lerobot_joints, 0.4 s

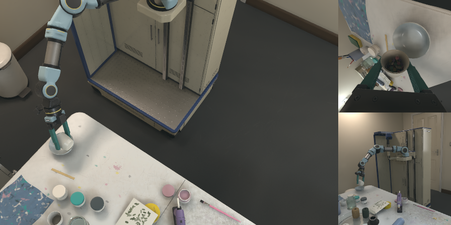R joints 123 81 51 67 -25 29 -109, 172 -887 93, 49 -41 -77, -8 86 -50, 62. Torso joints 729. Camera 836 -1128 1400, -25 41 -87, 83 56 3
{"j1.pos": 123.3, "j2.pos": 80.8, "j3.pos": 50.7, "j4.pos": 66.7, "j5.pos": -24.9, "j6.pos": 28.6, "j7.pos": -109.0, "grip.pos": 78, "t1.pos": 729.3}

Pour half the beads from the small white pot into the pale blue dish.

{"j1.pos": 120.2, "j2.pos": 77.6, "j3.pos": 39.3, "j4.pos": 65.8, "j5.pos": 4.9, "j6.pos": 28.5, "j7.pos": -130.1, "grip.pos": 70, "t1.pos": 730.1}
